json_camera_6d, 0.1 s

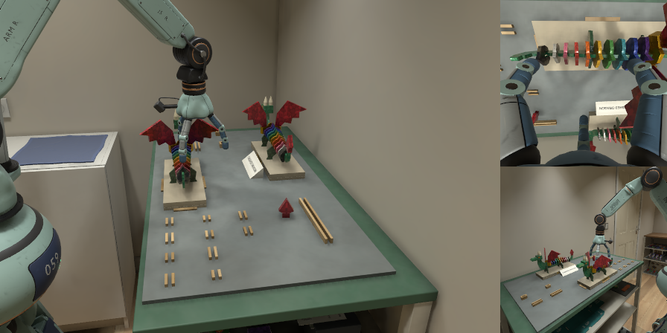R -145 -55 1073, -2 90 44, 33 -41 85, 139, tips 0 -78 146, 67 39 147, -67 39 147. Base. Camera 514, 1 -92 -39
{"arm": {"position": [-0.145, -0.055, 1.073], "rotation": [-0.943, -0.161, 0.290, 0.332, -0.410, 0.850], "gripper": 0.139, "thumb": [0.000, -0.078, 0.146], "index": [0.067, 0.039, 0.147], "middle": [-0.067, 0.039, 0.147]}, "base": [0.000, 0.000, 0.000]}

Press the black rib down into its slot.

{"arm": {"position": [-0.146, -0.052, 1.075], "rotation": [-0.944, -0.148, 0.296, 0.331, -0.401, 0.854], "gripper": 0.139, "thumb": [0.000, -0.078, 0.146], "index": [0.067, 0.039, 0.146], "middle": [-0.067, 0.039, 0.146]}, "base": [0.000, 0.000, 0.000]}
